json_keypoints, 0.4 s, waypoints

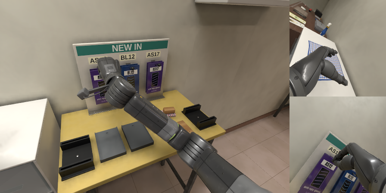R 689 -108 253, 83 0 -56, 56 0 83, 0, tips 15 41 124, 25 49 125, 7 49 124, -10 41 61, -21 40 56. L 591 319 221, 98 -1 -18, -1 -100 1, 96, tips 15 12 123, 21 -105 124, 4 -106 126, -13 -107 122, -28 -105 102. Base. Head -24 29. Camera 118 -37 502, 75 -36 -55, -40 -91 4
{"right": {"points": [589.3, -108.5, 320.4, 682.9, -108.1, 244.6, 694.2, -108.1, 261.2], "thumb": [15.5, 41.2, 124.2], "index": [24.5, 49.0, 125.4], "middle": [6.6, 48.6, 124.3], "ring": [-9.9, 40.9, 61.4], "little": [-21.4, 40.1, 55.5]}, "left": {"points": [472.8, 319.8, 242.5, 590.5, 260.7, 222.2, 591.3, 376.7, 220.8], "thumb": [15.3, 12.3, 123.0], "index": [21.0, -105.0, 124.4], "middle": [3.8, -106.3, 125.7], "ring": [-13.1, -106.9, 121.9], "little": [-28.1, -105.0, 101.8]}, "base": [0.0, 0.0, 0.000], "head": [-0.419, 0.501]}

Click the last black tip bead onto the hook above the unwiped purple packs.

{"right": {"points": [587.8, -105.6, 324.4, 671.9, -105.2, 235.4, 700.1, -105.3, 275.5], "thumb": [15.4, 25.0, 124.2], "index": [23.7, 68.8, 124.9], "middle": [6.2, 70.6, 124.5], "ring": [-9.9, 39.9, 65.6], "little": [-21.6, 40.0, 58.5]}, "left": {"points": [477.0, 320.5, 241.0, 594.6, 261.7, 220.1, 595.4, 377.2, 218.7], "thumb": [15.3, 12.4, 123.2], "index": [21.0, -105.9, 124.4], "middle": [3.9, -105.8, 125.6], "little": [-28.2, -105.3, 101.8]}, "base": [0.6, 0.0, 0.001]}
